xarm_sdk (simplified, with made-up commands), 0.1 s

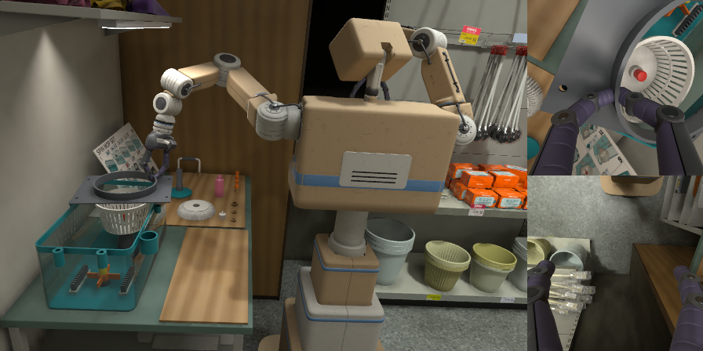R 390 -119 474, 0 0 -100, 0 100 0, 126, tips 0 -74 146, 0 74 147. L 69 648 238, -17 19 -97, -64 73 25, 0, tips 0 7 145, 0 -6 145. Base. Camera -1070 377 711, 93 -7 -37, -4 -100 7
right.set_servo_cartesian([390.3, -119.2, 473.8, -179.9, -0.1, -180.0])
right.set_gripper_position(850)
right.move_thumb(0.0, -74.4, 146.1)
right.move_index(0.0, 73.6, 146.7)
left.set_servo_cartesian([68.8, 648.0, 238.5, 165.3, -0.2, -138.5])
left.set_gripper_position(0)
left.move_thumb(0.0, 7.1, 145.2)
left.move_index(0.0, -5.7, 145.0)
base.move(0.0, 0.0, 0.0)

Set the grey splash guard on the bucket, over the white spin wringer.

right.set_servo_cartesian([390.1, -118.9, 473.9, -179.9, -0.1, -180.0])
left.set_servo_cartesian([80.6, 657.3, 232.7, 164.8, 0.2, -145.0])
left.move_thumb(0.0, -25.3, 121.3)
left.move_index(0.0, 37.3, 109.0)
base.move(0.2, 0.1, 0.0)
